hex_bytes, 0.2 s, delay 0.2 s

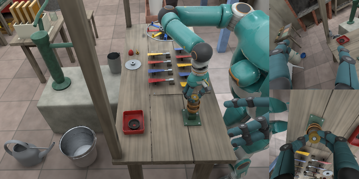R 204 687 612, 2 100 0, -94 1 -35, 22, tips 0 -21 145, 12 16 146, -12 21 146. L 185 389 278, -90 42 9, 27 39 88, 126, tips 0 75 145, 12 -74 147, -12 -74 147. Camera 1657, -6 71 70, 100 9 0

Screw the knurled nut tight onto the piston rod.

801800800800800800E358006818BA8008FA86A800944899800800800800800800000800800800800800800800800800
